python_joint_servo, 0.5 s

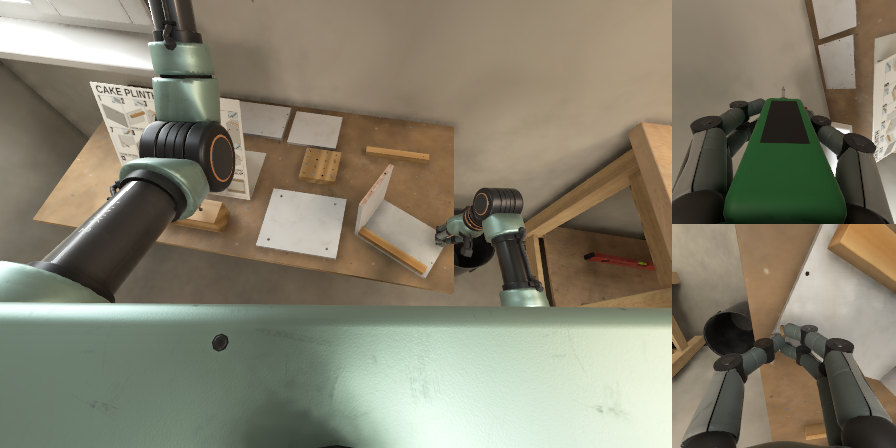R joints -3 18 96 23 -90 -80, 414 -312 41, 5 9 -99, 14 99 10, 0, tips 0 -8 145, 12 8 147, -12 3 146. L joints 61 -5 83 -4 -101 -31, 738 195 532, 68 -2 -73, -61 53 -59, 35, tips 0 26 145, 12 -26 146, -12 -26 146. Torso joints 806. Base. Camera 116 0 785, 42 0 -91, 1 -100 0
right.servo_j([-0.058, 0.308, 1.682, 0.399, -1.563, -1.396])
right.gripper.move(0.000)
right.move_thumb(0.000, -0.008, 0.145)
right.move_index(0.012, 0.008, 0.147)
right.move_middle(-0.012, 0.003, 0.146)
left.servo_j([1.066, -0.095, 1.447, -0.069, -1.756, -0.538])
left.gripper.move(0.035)
left.move_thumb(0.000, 0.026, 0.145)
left.move_index(0.012, -0.026, 0.146)
left.move_middle(-0.012, -0.026, 0.146)
torso.move(0.806)
base.move(0.000, 0.000, 0.000)

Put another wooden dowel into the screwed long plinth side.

right.servo_j([-0.056, 0.304, 1.670, 0.395, -1.553, -1.401])
right.move_thumb(0.000, -0.004, 0.143)
right.move_index(0.012, 0.003, 0.145)
right.move_middle(-0.012, 0.002, 0.146)
left.servo_j([1.067, -0.095, 1.448, -0.070, -1.759, -0.538])
left.gripper.move(0.020)
left.move_thumb(0.000, -0.016, 0.122)
left.move_index(0.012, 0.005, 0.134)
left.move_middle(-0.012, 0.011, 0.128)
